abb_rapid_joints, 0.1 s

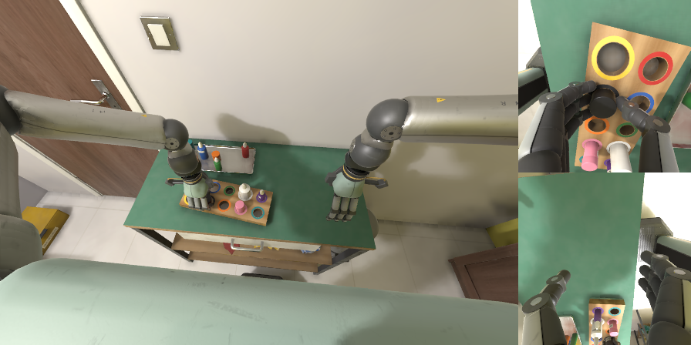R joints 104 45 -116 125 -72 0 -12, 415 -205 941, -1 0 -100, -100 0 1, 105, tips 0 -62 145, 23 60 147, 0 60 147, -23 60 147. L joints 95 46 -123 117 -61 -10 -23, 423 230 850, 0 -2 -100, 100 -1 0, 34, tips 0 25 145, 23 -21 146, 0 -27 147, -23 -21 146. Torso joints 779. Base. Head 5 56. Camera 126 6 1493, 55 5 -83, 9 -100 0
T_ROB_R: MoveAbsJ [103.6,44.5,-115.7,125.2,-71.6,-0.5,-11.7], vmax, fine, tool0;
T_ROB_R: g_MoveTo 104.9;
T_ROB_R: Set_thumb [0.0,-62.2,145.3];
T_ROB_R: Set_index [23.0,60.2,146.8];
T_ROB_R: Set_middle [0.0,60.4,147.0];
T_ROB_R: Set_ring [-23.0,60.5,146.9];
T_ROB_L: MoveAbsJ [94.8,45.7,-123.4,117.1,-60.5,-9.8,-23.2], vmax, fine, tool0;
T_ROB_L: g_MoveTo 34.2;
T_ROB_L: Set_thumb [0.0,25.1,144.8];
T_ROB_L: Set_index [23.0,-21.2,145.9];
T_ROB_L: Set_middle [0.0,-26.8,146.8];
T_ROB_L: Set_ring [-23.0,-21.5,145.6];
Set_torso [778.8];
Set_base [0.0,0.0,0.0];
Set_head [5.1,56.0];

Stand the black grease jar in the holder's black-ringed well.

T_ROB_R: g_MoveTo 105.6;
T_ROB_R: Set_thumb [0.0,-61.9,145.2];
T_ROB_R: Set_index [23.0,60.0,146.7];
T_ROB_R: Set_middle [0.0,60.1,146.9];
T_ROB_R: Set_ring [-23.0,60.2,146.8];
T_ROB_L: MoveAbsJ [94.8,45.6,-123.4,117.0,-60.5,-9.8,-23.2], vmax, fine, tool0;
T_ROB_L: g_MoveTo 36.0;
T_ROB_L: Set_thumb [0.0,25.8,144.9];
T_ROB_L: Set_index [23.0,-22.2,145.9];
T_ROB_L: Set_middle [0.0,-27.6,146.8];
T_ROB_L: Set_ring [-23.0,-22.5,145.6];
Set_base [0.1,0.0,0.0];
